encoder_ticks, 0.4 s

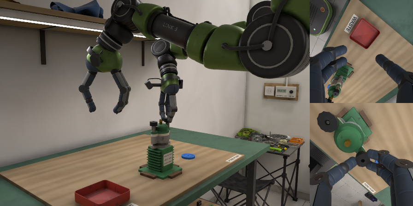R joints -15 43 39 27 -106 49, 636 -34 197, 6 -3 -100, 84 -54 7, 14, tips 0 -15 144, 12 17 146, -12 15 146. L joints 2 14 99 -18 -76 -154, 600 274 271, 0 0 -100, 86 50 0, 50, tips 0 34 146, 12 -33 147, -12 -33 147. Torso joints 835. Base. Camera 60 715 366, 64 -76 -12, -76 -65 0
1881,2541,2490,2353,839,2607,14,0,-15,144,12,17,146,-12,15,146,2074,2204,3169,1845,1180,301,50,0,34,146,12,-33,147,-12,-33,147,835,0,0,2048

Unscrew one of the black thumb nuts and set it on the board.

1825,2645,2292,1973,806,1925,0,0,14,127,12,-8,134,-12,-8,135,2075,2204,3168,1846,1180,301,50,0,34,146,12,-33,147,-12,-33,147,834,0,0,2048
